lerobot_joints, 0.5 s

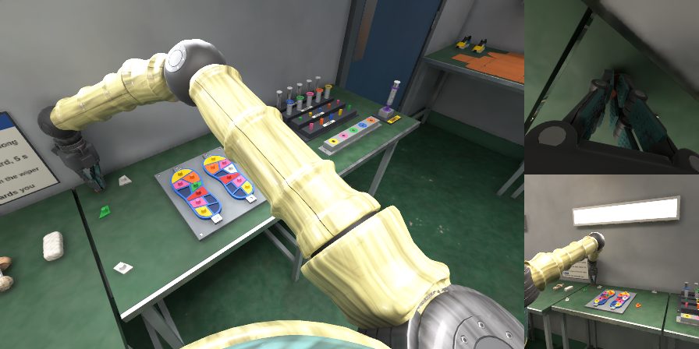R joints 106 1 48 59 -51 -66 18, 915 93 884, -1 1 -100, 44 -90 -1, 7. Torso joints 628. Base. Camera 120 -45 1482, 61 -39 -69, -54 -84 0
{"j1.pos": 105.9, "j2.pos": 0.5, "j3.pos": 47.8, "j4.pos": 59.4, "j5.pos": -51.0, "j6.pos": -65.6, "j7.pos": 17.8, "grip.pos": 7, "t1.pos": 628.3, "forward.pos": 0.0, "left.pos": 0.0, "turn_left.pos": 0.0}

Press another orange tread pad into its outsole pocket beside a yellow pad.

{"j1.pos": 111.0, "j2.pos": 6.0, "j3.pos": 50.0, "j4.pos": 69.2, "j5.pos": -53.4, "j6.pos": -66.1, "j7.pos": 8.7, "grip.pos": 0, "t1.pos": 628.4, "forward.pos": 0.0, "left.pos": 0.0, "turn_left.pos": 0.0}
